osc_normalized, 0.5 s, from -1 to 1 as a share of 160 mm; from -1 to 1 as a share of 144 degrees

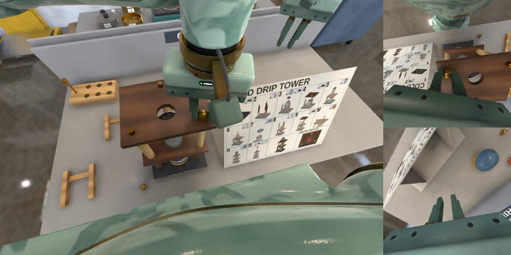R 501 -391 1021, 0 0 -100, 58 81 1, 19. L 300 -75 1050, 0 -1 -100, 37 93 -1, 21. Base. Camera 152 -16 1295, 45 -11 -89, -24 -97 0

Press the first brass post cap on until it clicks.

[0.000, 0.000, 0.000, 0.000, 0.000, 0.000, 0.65, 0.001, -0.002, 0.008, 0.000, 0.000, 0.000, 0.35, 0.000, 0.000, 0.000]
